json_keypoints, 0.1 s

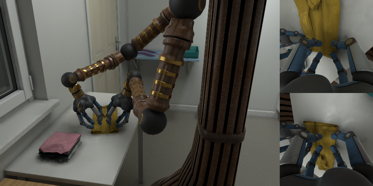R 550 30 846, -40 -12 -91, 81 -50 -29, 47, tips 0 -33 179, 34 0 179, 0 34 179, -33 0 179. L 453 3 844, 40 11 -91, -42 -86 -30, 48, tips 0 34 179, 33 0 179, 0 -33 179, -34 1 179. Base. Camera 85 1178 1521, 17 -91 -38, -98 -18 -1
{"right": {"points": [598.4, 43.6, 954.7, 523.2, 46.6, 855.3, 577.7, 12.8, 835.7], "thumb": [0.0, -32.9, 178.8], "index": [34.3, -0.2, 179.3], "middle": [0.1, 33.8, 179.2], "ring": [-32.9, -0.2, 179.1]}, "left": {"points": [404.1, -11.2, 952.9, 438.3, -26.5, 834.0, 466.8, 31.7, 854.0], "thumb": [0.0, 34.2, 179.1], "index": [32.9, 0.3, 178.8], "middle": [0.3, -33.3, 178.9], "ring": [-33.5, 0.6, 179.0]}, "base": [0.0, 0.0, 0.000]}

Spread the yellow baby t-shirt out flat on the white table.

{"right": {"points": [595.1, 55.6, 966.5, 520.0, 58.5, 867.2, 573.8, 25.2, 847.7], "thumb": [0.0, -33.0, 178.8], "index": [33.7, -0.2, 179.1], "middle": [0.1, 32.7, 179.2], "ring": [-33.0, -0.2, 179.1]}, "left": {"points": [400.5, 0.2, 962.8, 435.1, -14.2, 844.0, 463.1, 43.0, 864.0], "thumb": [0.0, 33.0, 179.0], "index": [32.9, 0.3, 179.0], "middle": [0.3, -32.7, 178.8], "ring": [-33.6, 0.7, 179.3]}, "base": [0.1, 0.0, 0.000]}
